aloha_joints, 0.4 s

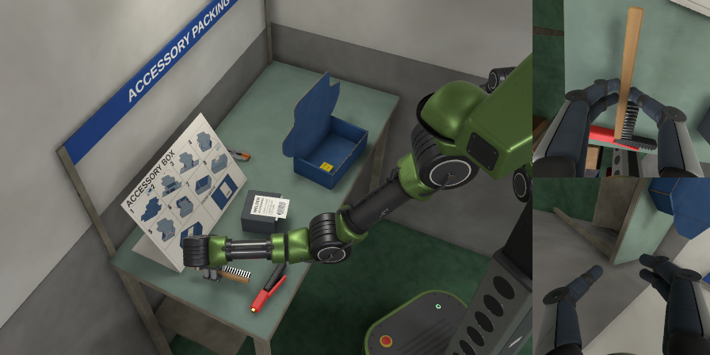R joints 27 -9 123 0 -92 -75, 490 -329 985, 68 35 -64, 28 69 67, 51, tips 0 -35 146, 12 33 147, -12 33 147. L joints 58 30 59 39 -100 76, 424 649 871, 0 0 -100, 66 -75 0, 8, tips 0 17 145, 12 -8 146, -12 -9 146. Torso joints 702. Base. Camera -385 888 2259, 57 -31 -76, -52 -85 -5
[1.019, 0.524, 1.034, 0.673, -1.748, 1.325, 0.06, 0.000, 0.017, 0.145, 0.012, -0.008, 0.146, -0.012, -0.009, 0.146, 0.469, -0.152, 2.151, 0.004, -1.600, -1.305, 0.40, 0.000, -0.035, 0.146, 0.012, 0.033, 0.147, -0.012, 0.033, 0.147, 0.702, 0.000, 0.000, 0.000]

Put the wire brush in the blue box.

[1.019, 0.518, 1.156, 0.689, -1.840, 1.401, 0.00, 0.000, -0.007, 0.133, 0.012, 0.009, 0.138, -0.012, 0.008, 0.138, 0.469, -0.152, 2.150, 0.004, -1.599, -1.304, 0.40, 0.000, -0.034, 0.146, 0.012, 0.032, 0.147, -0.012, 0.033, 0.147, 0.702, 0.000, 0.000, -0.001]
